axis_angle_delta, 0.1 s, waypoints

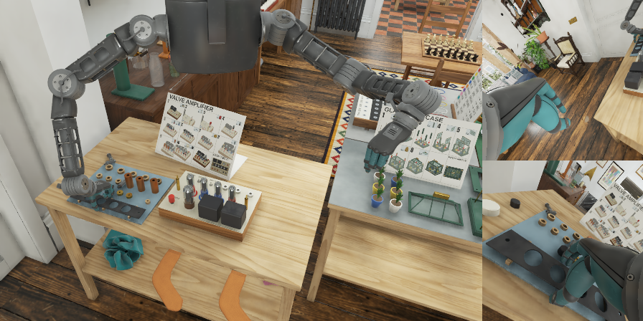R 226 -495 845, -2 1 -100, -87 49 2, 68, tips 15 5 124, 24 88 125, 6 89 125, -10 40 66. L 652 371 1289, 2 -5 -100, -49 87 -5, 4, tips 15 -33 124, 16 -61 125, 7 -43 74, -10 -40 66. Base. Camera 1348 -143 1936, -76 15 -63, 17 98 3

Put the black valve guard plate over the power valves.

right position: 0.0 0.0 -0.3; rotation: -0.47 -0.52 -0.72 0.7; gripper: 6.8; thumb: 0.0 0.0 0.0; index: 0.0 0.0 0.0; middle: 0.0 0.0 0.0; ring: 0.0 0.0 0.0
left position: 0.0 0.0 0.0; rotation: 0.02 0.98 -0.21 0.2; gripper: 0.6; thumb: 0.0 0.0 0.0; index: -0.1 0.1 0.0; middle: 0.0 -0.1 -0.1; ring: 0.0 0.0 0.0
base: 0.0 0.0 0.0
